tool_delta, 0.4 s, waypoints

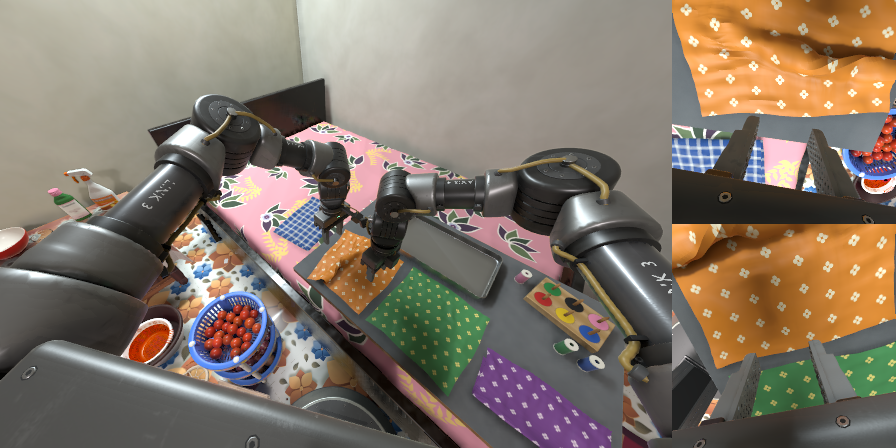R 119 571 346, 0 100 0, 72 0 69, 47. L -10 573 483, 0 100 0, -72 0 -69, 47. Base. Head 12 47. Camera 1397, 0 73 68, 100 0 0

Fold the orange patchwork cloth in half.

R497498571500500497500 L527530570500500472500 B500500500
